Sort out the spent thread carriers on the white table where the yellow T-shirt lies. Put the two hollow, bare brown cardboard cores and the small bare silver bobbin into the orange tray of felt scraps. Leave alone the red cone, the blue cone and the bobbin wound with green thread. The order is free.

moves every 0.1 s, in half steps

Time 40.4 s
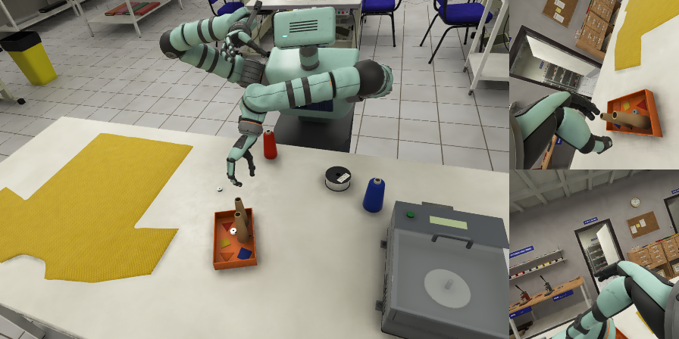C542 R489580444551527419423473442081t513490603i518589604m503590605e422596524 L480644403514594470568513572040t513487604i520435606m506434605e563602440

L555460544
L537474530
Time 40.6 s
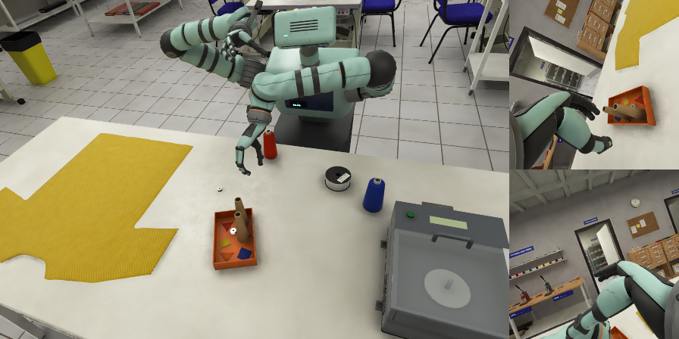C542 R489580444551527419423473442081t513490603i518589604m503590605e422596524 L485640407514594470568513572040t513487604i520435606m506435605e569597440

L520488516
hold
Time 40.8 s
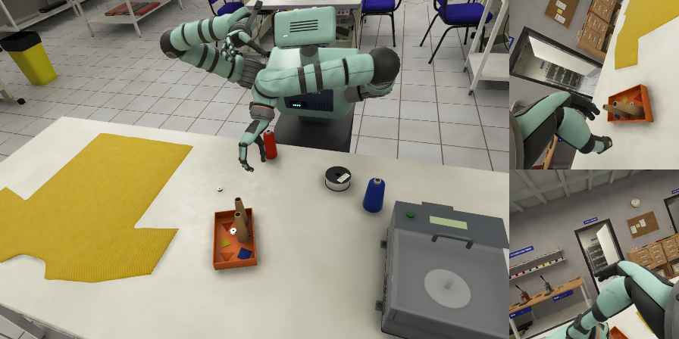C542 R489580444551527419423473442081t513490603i518589604m503590605e422596524 L487639408514594470568513572040t513487604i520435606m506434605e571595441

hold
hold
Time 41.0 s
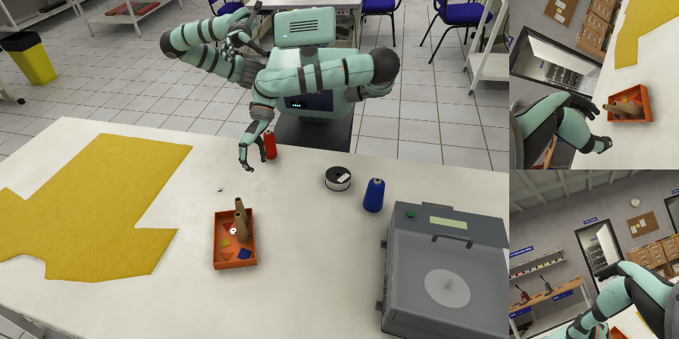C542 R489580444551527419423473442081t513490603i518589604m503590605e422596524 L487639408515594470568512572040t513487604i520435606m506434605e572595441

hold
hold
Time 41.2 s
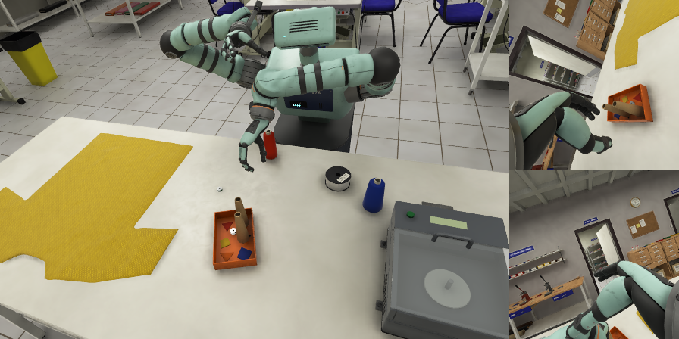C542 R489580444551527419423473442081t513490603i518589604m503590605e422596524 L487639408515594470568512572040t513487604i520435606m506434605e571595441

hold
hold
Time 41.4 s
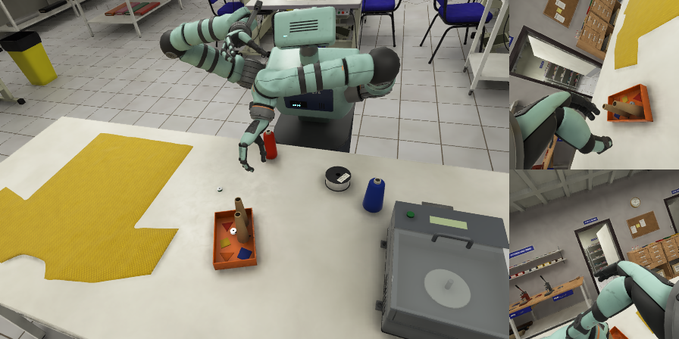C542 R489580444551527419423473442081t513490603i518589604m503590605e422596524 L487639408515594470568512572040t513487604i520435606m506434605e571595441

hold
hold
